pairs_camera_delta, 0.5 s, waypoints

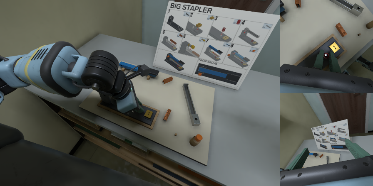R 366 -124 148, -11 -48 87, 97 15 21, 110. L -2 50 437, 41 48 77, 24 76 -60, 17. Base. Head 16 51. Camera 1232, 0 -62 -78

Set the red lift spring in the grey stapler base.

L: position x=+0 y=+8 z=+9 grip=-8
